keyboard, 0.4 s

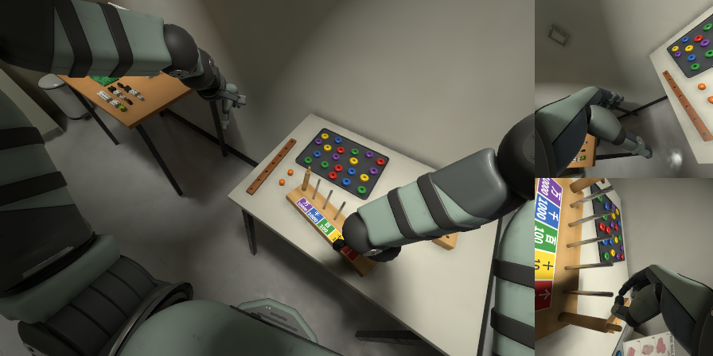R 293 542 228, 45 89 -2, 22 -9 97, 0, tips 15 29 91, 16 44 92, 5 38 55, -9 35 49. L -98 385 484, -1 100 0, -23 0 -97, 81, tips 13 10 103, 18 -89 104, 3 -89 105, -11 -90 102. Base. Head 21 54. Camera 693, 0 82 58, 100 0 0

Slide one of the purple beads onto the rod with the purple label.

R> d57 r51 s5 i2 e7 j12 z11 thumb 0 -7 0 index -1 10 0 middle 0 -1 5 ring 0 -1 5
